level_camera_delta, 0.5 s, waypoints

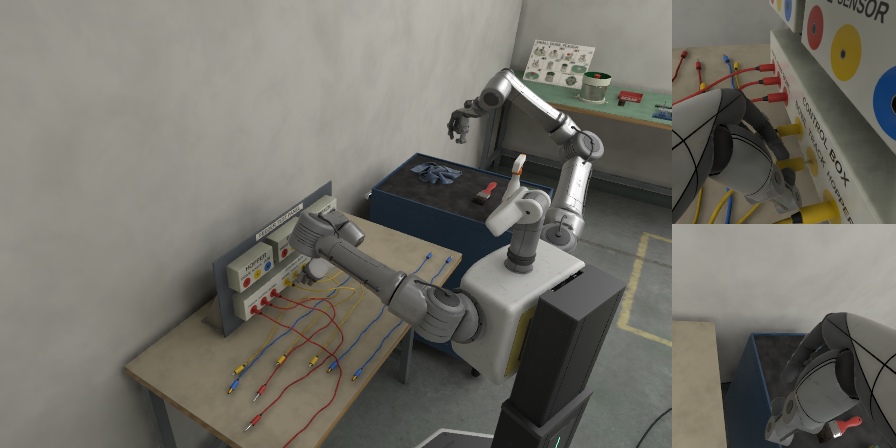R 418 709 1631, -16 99 -6, -33 0 94, 9, tips 17 32 122, 18 69 124, 6 47 80, -10 43 72. L -111 1091 1343, -48 81 34, 52 -5 85, 2, tips 18 -38 122, 19 -63 124, 7 -49 68, -11 -47 60. Base. Camera 1171, 0 54 84, 100 -1 0

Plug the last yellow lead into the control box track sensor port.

R500500500500500500499t500499500i500500500m500500501r500500500 L485502509500500500498t503476489i504523485m500500500r500501500 B500500500
